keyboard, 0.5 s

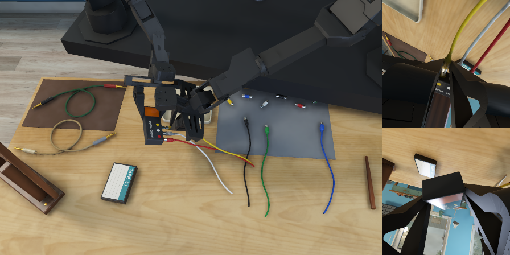R -165 698 502, -15 68 -72, 90 39 19, 43. L -110 711 474, -62 79 6, 10 16 -98, 10. Camera 824, -7 83 55, 100 8 0

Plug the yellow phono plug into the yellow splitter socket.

R> d1 r1 l1 x4 L> a2 r2 s1 e1 x4
